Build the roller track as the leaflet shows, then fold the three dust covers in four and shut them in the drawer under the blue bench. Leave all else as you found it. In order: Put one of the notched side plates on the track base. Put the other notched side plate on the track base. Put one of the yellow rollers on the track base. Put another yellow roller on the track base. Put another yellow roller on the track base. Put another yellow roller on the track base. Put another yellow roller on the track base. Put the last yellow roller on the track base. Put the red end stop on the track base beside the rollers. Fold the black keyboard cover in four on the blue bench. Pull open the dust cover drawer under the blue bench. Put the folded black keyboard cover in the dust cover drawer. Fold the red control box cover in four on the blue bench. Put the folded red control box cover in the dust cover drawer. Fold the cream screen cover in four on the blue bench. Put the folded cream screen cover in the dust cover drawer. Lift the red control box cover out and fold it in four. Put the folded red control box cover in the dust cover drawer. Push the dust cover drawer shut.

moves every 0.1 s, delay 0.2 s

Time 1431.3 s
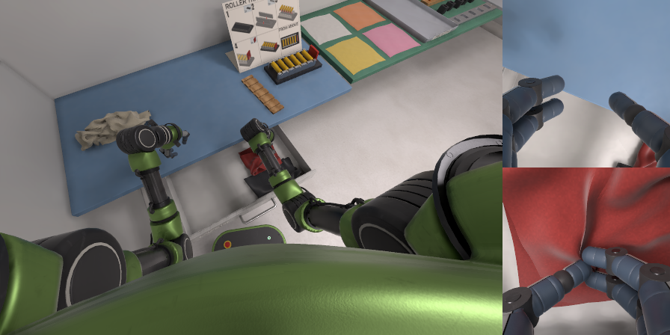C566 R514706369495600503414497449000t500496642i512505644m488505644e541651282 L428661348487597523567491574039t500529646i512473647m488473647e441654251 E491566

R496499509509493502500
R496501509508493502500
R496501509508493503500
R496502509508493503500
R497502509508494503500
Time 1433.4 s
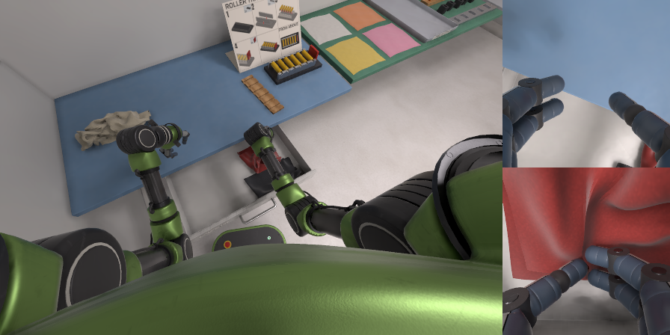C566 R512708377487598517421500439003t500490644i512510646m488510646e543652279 L428661348487597523567491574039t500529646i512473647m488473647e441654251 E491566

hold
Rt500500499m500501500
Rt500498499i500502500m500502500
Ri500502500
hold
hold
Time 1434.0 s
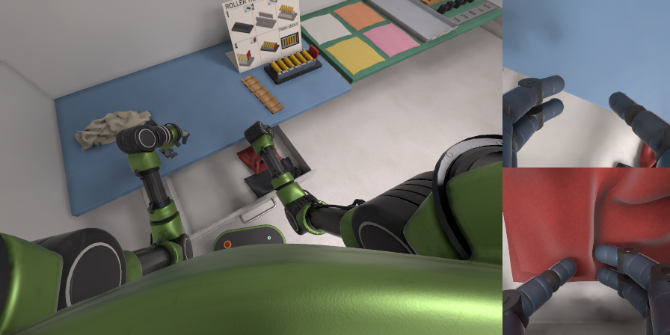C567 R512709370486598515420498440018t500482645i512517647m488517647e543653273 L429662341487597523567491574039t500529646i512473647m488473647e442656244 E491566

Rt500497500i500503500m500503500
hold
Rt500498500
hold
Rt500498500i500503500m500503500
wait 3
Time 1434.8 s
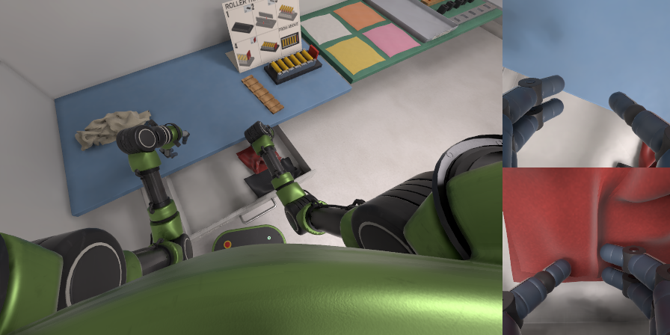C566 R512708377486598515420498440027t500477645i512521647m488521647e543652280 L428661348487597523567491574039t500529646i512473647m488473647e441654251 E491566

Rt500497500i500503500m500502500
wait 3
Rt500498500i500503500m500503500
R501500500t500498500
Ri500502500
hold
R501499499t500497500i500503500m500503500
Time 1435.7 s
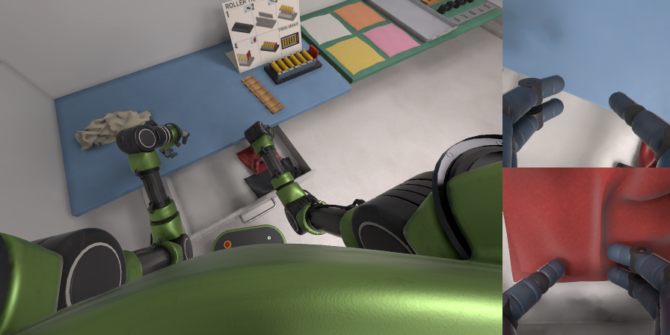C566 R512708377486598515420498440038t500472645i512527647m488527647e543652280 L428661348487597523567491574039t500529646i512473647m488473647e441654251 E491566

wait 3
Rt500498500i500502500m500503500
Rt500498500i500502500
Rt500498500
hold
Rt500497500i500503500m500502500
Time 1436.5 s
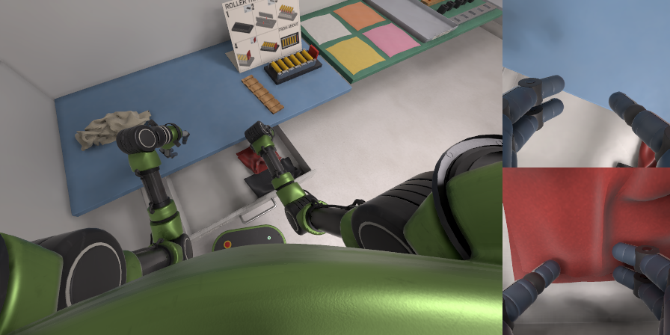C567 R512709370486598515420498440047t500467645i512531647m488532647e543653273 L429662341487597523567491574039t500529646i512473647m488473647e442656244 E491566

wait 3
Rt500498500i500502500m500502500
R501497499
R501494499
R502490497
R502486496
R504482495
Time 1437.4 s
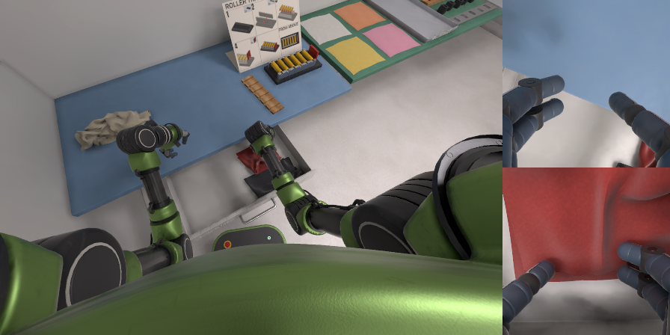C566 R512707377486598516420498440055t500463645i512535647m488535647e543652280 L428661348487597523567491574039t500529646i512473647m488473647e441654251 E491566

R505477495500500499500
R508473494500499498500
R511468493500499497500
R513465492500499497500
R515464492500499497500
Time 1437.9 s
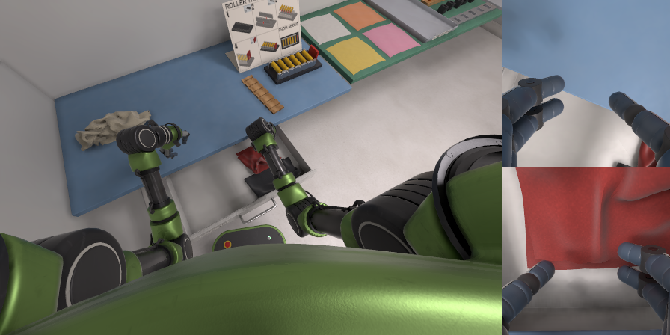C567 R514701369487598516420499440056t500463645i512536647m488535647e544653272 L429662341487597523567491574039t500529646i512473647m488473647e442656244 E491566

R516464492500499497500
R518465492500498496500t500501500i500499500m500499500
R523467495499498496500t500504499i500497499m500496499
R529470498498497497500t500503500i500497500m500498500
R534473501497497497500t500505499i500496499m500496499
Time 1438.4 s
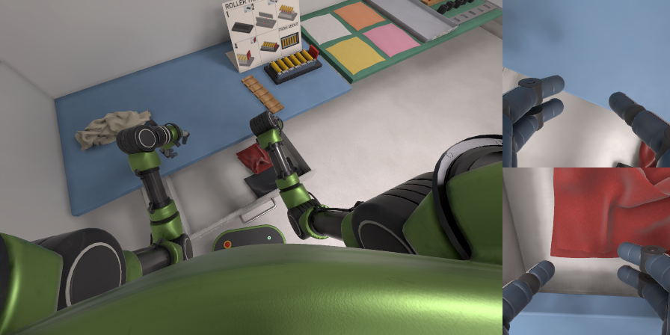C566 R520687366491598516421502438055t500463645i512535647m488535647e546654270 L429662341487597523567491574039t500529646i512473647m488473647e442656244 E491566

R537475502497496498500t500502500i500498500m500498500
R538475502497496497500t500504500i500497500m500496500
R539475502497496498500t500501501m500498501
R540475502497496497500t500504500i500497500m500497500
R538477502497496498500t500500501i500499500m500501500
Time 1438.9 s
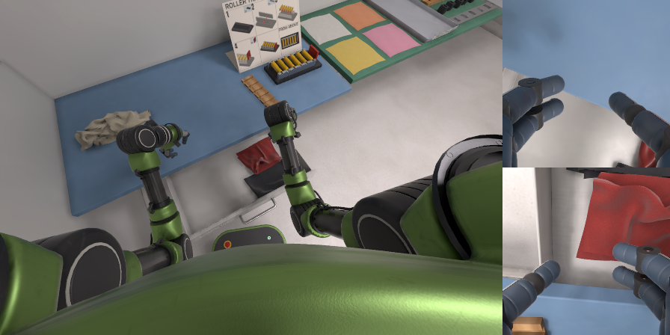C567 R534677366493599512424503435045t500469645i512531646m488530646e547654271 L429662341487597523567491574039t500529646i512473647m488473647e442656244 E491566

R528483502497497498500m500501500
Rm500501500
Rt500499500
R502498499
hold
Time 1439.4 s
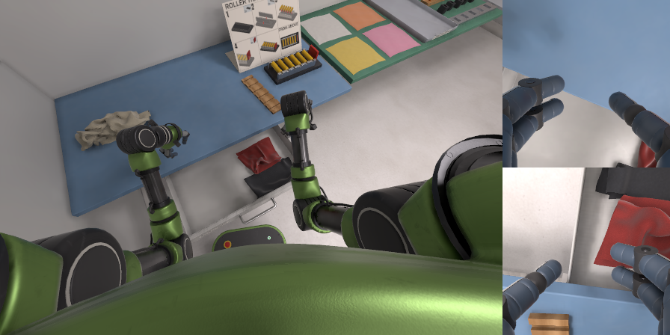C567 R545670367495600508427502431043t500469646i512529646m488530647e549653275 L429662341487597523567491574039t500529646i512473647m488473647e442656244 E491566

hold
R495509495500502499500t500503499i500499500m500498499
R490519491500503497500t500509498i500494499m500493499
R486528488500504496500t500505500i500496500m500495500
R484530487500504496500t500504501i500496501m500496501
R484532486500505496500t500503501i500497501m500496501
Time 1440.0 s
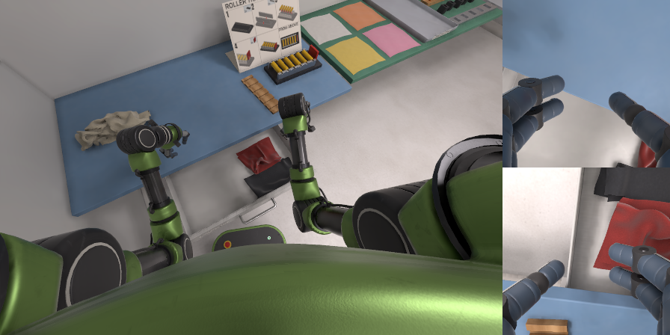C567 R543673366497600507426503433035t500474645i512526646m488526646e549653274 L429662341487597523567492574039t500529646i512473647m488473647e442656244 E491566

R484532486500505496500t500504500i500496500m500495500
R484532486500505496500t500505500i500495500m500495500
R484532486500505496500t500505500i500495500m500495500
R484532486500505496500t500505500i500495500m500495500
R485531486500505497500t500505500i500495500m500495500
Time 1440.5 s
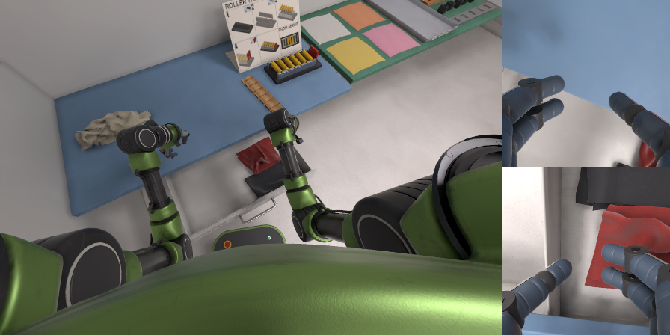C566 R537686361503600507422507438024t500480645i512521647m488520647e548655268 L429662341487597523567492574039t500529646i512473647m488473647e442656244 E491566

R486530487499504497500t500501500i500498500m500499500
R487527489t500507497i500494498m500494498
R489525491t500501500i500497500m500498500
R490522493500501499500t500505499i500497499m500496499
R491521494t500508497i500494498m500494498
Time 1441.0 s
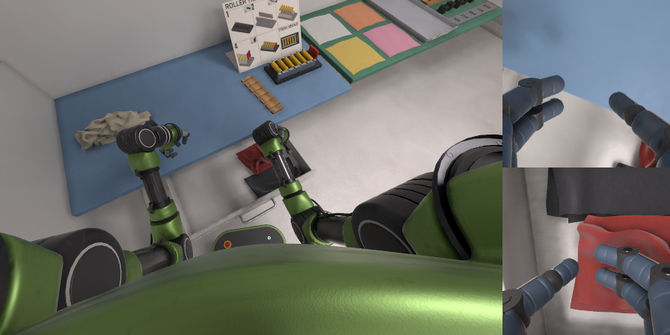C566 R532698356508599506419510442010t500487644i512514646m488514646e548655265 L429662341487597523567491574039t500529646i512473647m488473647e442656244 E491566

R491520495t500498501i500501501m500501501
R492518495m500503501
R491516494
R490512492
R489507491
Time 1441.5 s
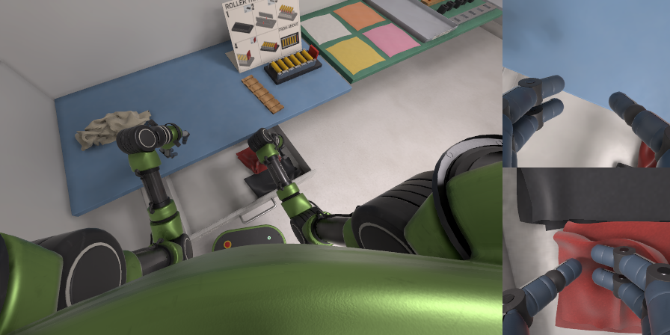C566 R528706354509599506419511442010t500486645i512513647m488513646e548655264 L429662341487597523567491574039t500529646i512473647m488473647e442656244 E491566

R489503491
R488501490
R487501490
R486500490
R486500490
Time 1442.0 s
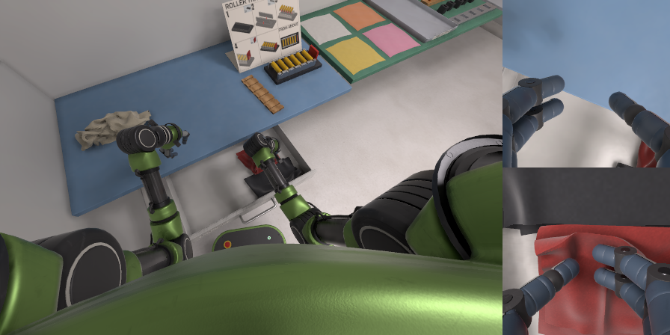C566 R524708351509599506419511442012t500485645i512514647m488514646e548655263 L429662341487597523567491574039t500529646i512473647m488473647e442656244 E491566

R486500490
R486500490
R485500490
R485499490
R485499490
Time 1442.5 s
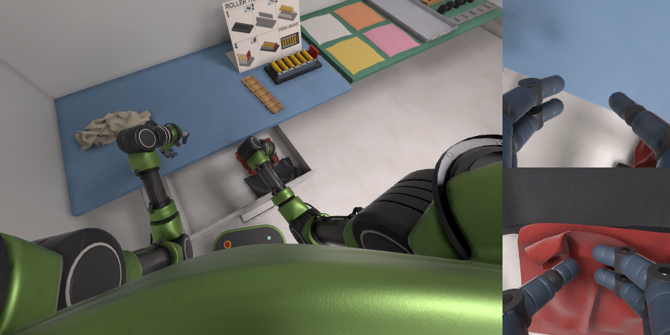C566 R518709348509599506419511442012t500485645i512514647m488514646e547655262 L429662341487597523567491574039t500529646i512473647m488473647e442656244 E491566

R486499490
R486500489
R486500490
R485500490
R485499490
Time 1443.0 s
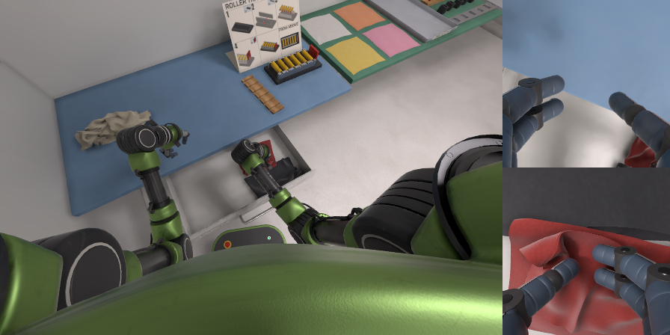C566 R513709344509599506419511442012t500485645i512514647m488514646e546655262 L429662341487597523567491574039t500529646i512473647m488473647e442656244 E491566

R485499490
R485499490
R486499490
R485499490
R486499490
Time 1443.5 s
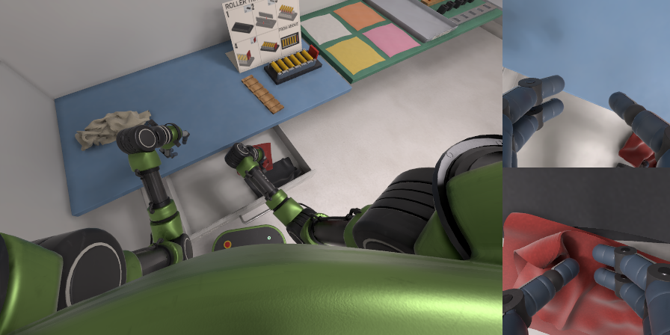C566 R507709340509599506419511442012t500485646i512514647m488514646e545655262 L429662341487597523567491574039t500529646i512473647m488473647e442656244 E491566

R485499490
R486499490
R487496491
R490492492
R492488494
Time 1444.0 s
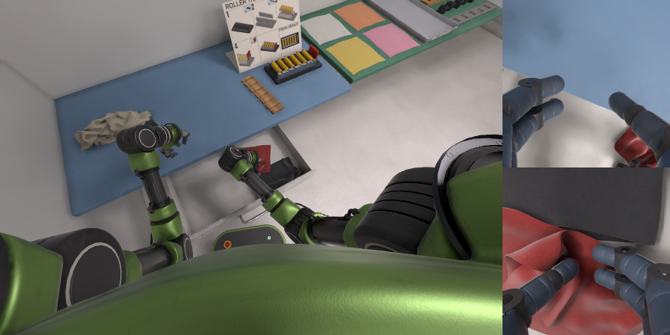C566 R501708337509599506419511442012t500485646i512514647m488514646e543655262 L429662341487597523567491574039t500529646i512473647m488473647e442656244 E491566

R494484495500500501500t500499500i500501500m500501500
R499479497
R505475499500499502500t500497500i500503500m500503500
R511469502500499503500
R517465503500498504500t500496500i500504500m500504500
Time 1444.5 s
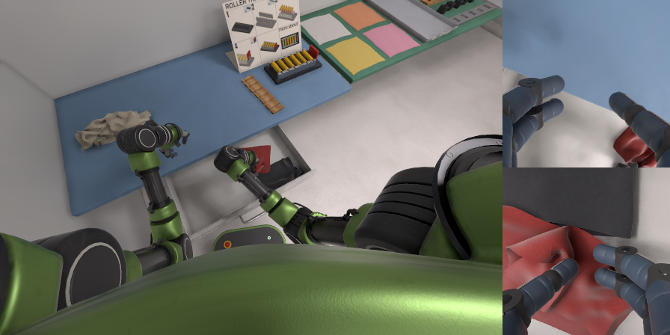C566 R498700337508599506419510442014t500484646i512515647m488515646e542652265 L428659342487597522566491574039t500529646i512473647m488473647e442652246 E491566

R520462504500498504500
R522461504500498504500t500496500i500503500m500504500
R523461505500498504500i500503500
R523461505500498504500t500497500i500504500m500504500
R522461505500497505500t500497500
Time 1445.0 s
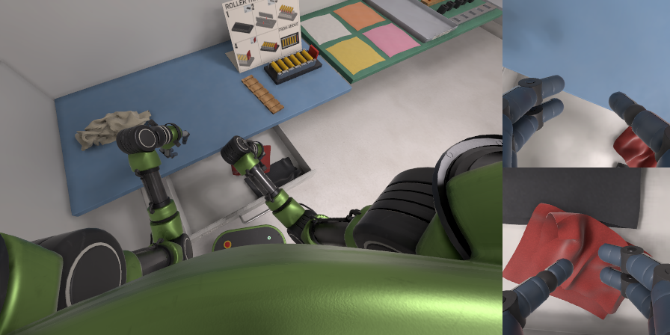C566 R505689336503600506420506440024t500479646i512519647m488520647e545655261 L429662341487597523567491574039t500529646i512473647m488473647e442656244 E491566

R521462504t500498500
R516472503500498503500
hold
hold
hold
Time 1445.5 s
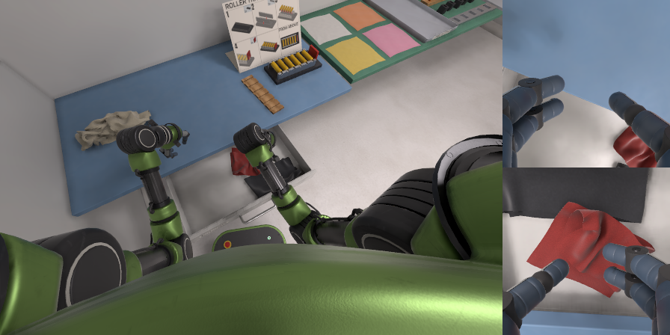C566 R512676338497600506422501438030t500476646i512523647m488523647e547655261 L429662341487597523567491574039t500529646i512473647m488473647e442656244 E491566

hold
hold
R499508505501506501500
R498516511501511502500
R497523517501516503500
R496525519501518503500
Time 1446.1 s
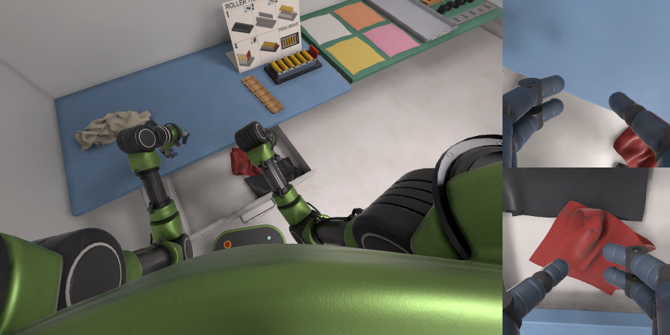C566 R512676339496600506420501440030t500476646i512523647m488523647e547655261 L429662341487597523567491574039t500529646i512473647m488473647e442656244 E491566

R496526520501518503500
R496526520502518503500t500499500i500501500m500501500
R496527520502518503500
R496526520502519503500
R496526519502519503500
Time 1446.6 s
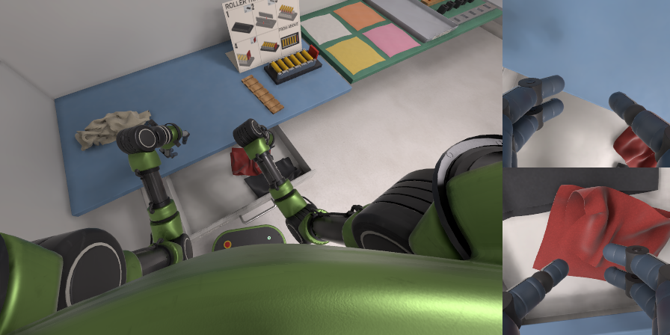C567 R511686347494599509408498460031t500475646i512523647m488523647e544655266 L429662341487597523567491574039t500529646i512473647m488473647e442656244 E491566

R496526518501518502500
R497524515499516502500
R498523511498513501500
R499520506496511500500
R499519503495509499500
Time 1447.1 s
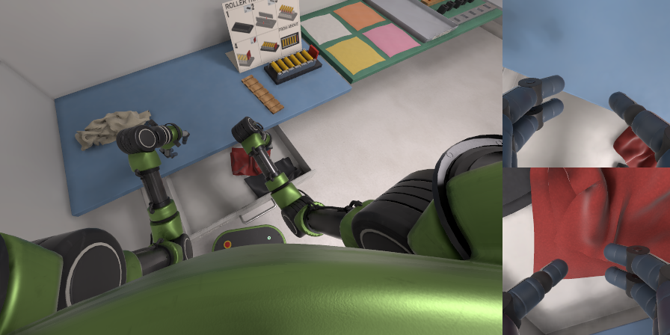C567 R509696354494599511402496483032t500475646i512524647m488524647e541653272 L429662341487597523567491574039t500529646i512473647m488473647e442656244 E491566

R500518501494509499500
R500518500493508499500
hold
R501507499497503499500
hold
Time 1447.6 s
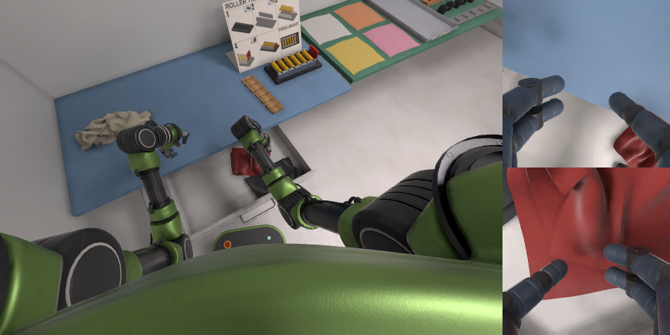C566 R508703362496600504400496496032t500475646i512524647m488524647e538650284 L428661348487597523567491574039t500529646i512473647m488473647e441654251 E491566

hold
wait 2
R500502499
R499506499
R499508499
R499509499
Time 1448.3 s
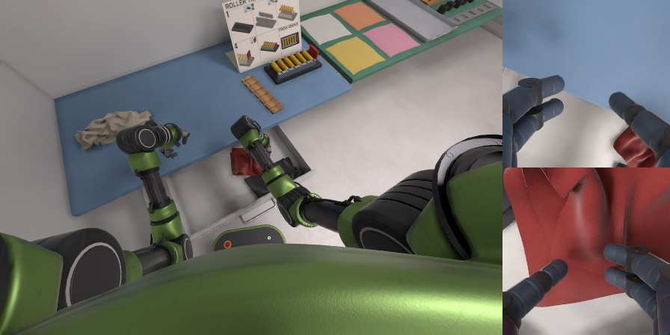C566 R508704362496600503400497498032t500475646i512524647m488524647e537649286 L428661348487597523567491574039t500529646i512473647m488473647e441654251 E491566

R499508499
R500508499
R500506499
R500505499
R500504499
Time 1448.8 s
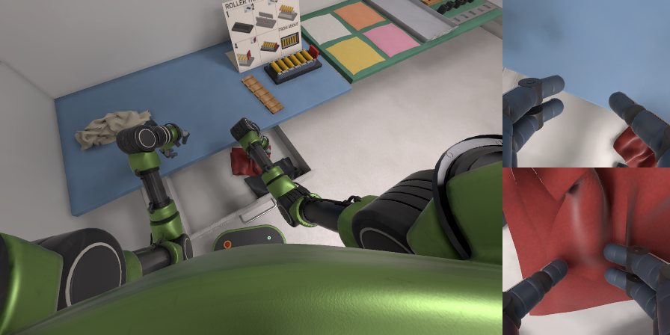C566 R508708362497600503400497498032t500475646i512524647m488524647e537649286 L428661348487597523567491574039t500529646i512473647m488473647e441654251 E491566

hold
R501503499
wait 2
Ri500499500
Rt500505499i500495499m500496499
Rt500510497i500491497m500492498
Rt500513496i500489497m500490497
